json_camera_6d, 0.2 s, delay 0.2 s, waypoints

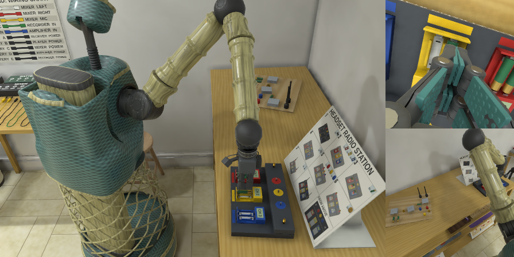R 188 203 1155, 5 82 57, 9 -57 81, 0. Base. Camera 901, -5 -82 -57
{"arm": {"position": [0.188, 0.203, 1.155], "rotation": [-0.995, -0.011, 0.099, 0.088, -0.575, 0.814], "gripper": 0.000}, "base": [0.000, 0.000, 0.000]}

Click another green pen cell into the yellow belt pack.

{"arm": {"position": [0.195, 0.162, 1.170], "rotation": [-0.995, -0.012, 0.101, 0.089, -0.576, 0.812], "gripper": 0.020}, "base": [0.000, 0.000, 0.000]}
